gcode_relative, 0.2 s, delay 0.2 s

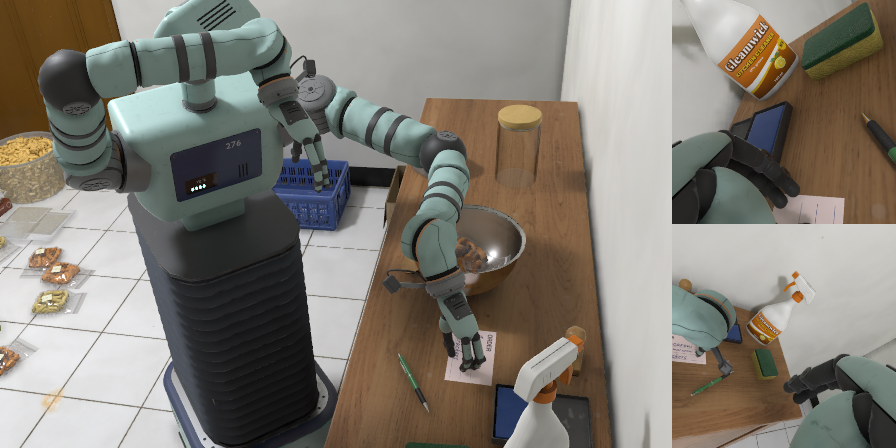R 464 57 1123, 0 0 -100, 100 0 0, 81, tips 13 -10 103, 18 89 104, 3 90 105. L 698 185 835, 0 0 -100, -100 -6 0, 22, tips 13 -22 104, 18 -56 105, 4 -57 105. Camera 1376 -331 1691, -75 35 -56, 47 88 -8

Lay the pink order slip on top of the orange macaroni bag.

T2 G91 G1 X-0.1 Y0.2 Z-8.8 A0.0 B0.0 C0.0 S23.7
